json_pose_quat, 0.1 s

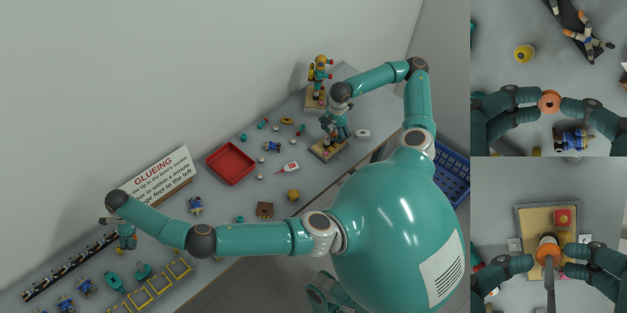R 398 -205 68, 0 -2 -100, -100 1 0, 29, tips 0 -24 130, 12 23 131, -12 22 130. L 548 604 55, 1 0 -100, 71 -70 0, 18, tips 0 20 129, 12 -15 131, -12 -15 131. Base. Camera -266 797 1475, 47 -38 -80, -65 -76 -3
{"right": {"position": [0.398, -0.205, 0.068], "rotation": [0.007, 0.704, -0.710, 0.005], "gripper": 0.029, "thumb": [0.000, -0.024, 0.130], "index": [0.012, 0.023, 0.131], "middle": [-0.012, 0.022, 0.130]}, "left": {"position": [0.548, 0.604, 0.055], "rotation": [0.001, -0.922, -0.387, -0.003], "gripper": 0.018, "thumb": [0.000, 0.020, 0.129], "index": [0.012, -0.015, 0.131], "middle": [-0.012, -0.015, 0.131]}, "base": [0.000, 0.000, 0.000]}

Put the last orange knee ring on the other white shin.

{"right": {"position": [0.398, -0.205, 0.069]}, "left": {"position": [0.548, 0.603, 0.055], "gripper": 0.003, "thumb": [0.000, 0.013, 0.126], "index": [0.012, -0.009, 0.128], "middle": [-0.012, -0.008, 0.128]}}
